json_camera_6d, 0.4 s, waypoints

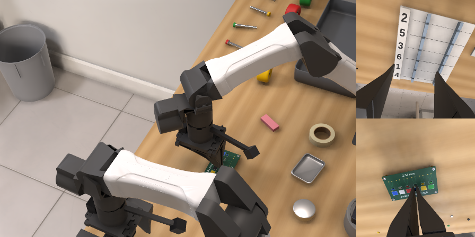R 95 105 1381, 7 63 77, -45 71 -54, 4. L -80 252 1176, 4 64 77, -44 70 -56, 75. Camera 1955, -7 -63 -77
{"right": {"position": [0.095, 0.105, 1.381], "rotation": [0.888, 0.313, -0.335, -0.454, 0.707, -0.543], "gripper": 0.004}, "left": {"position": [-0.080, 0.252, 1.176], "rotation": [0.895, 0.319, -0.310, -0.443, 0.700, -0.560], "gripper": 0.075}}

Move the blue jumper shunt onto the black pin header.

{"right": {"position": [0.096, 0.107, 1.383], "rotation": [0.888, 0.313, -0.335, -0.454, 0.708, -0.541], "gripper": 0.000}, "left": {"position": [-0.080, 0.252, 1.176], "rotation": [0.895, 0.319, -0.311, -0.444, 0.700, -0.560], "gripper": 0.075}}
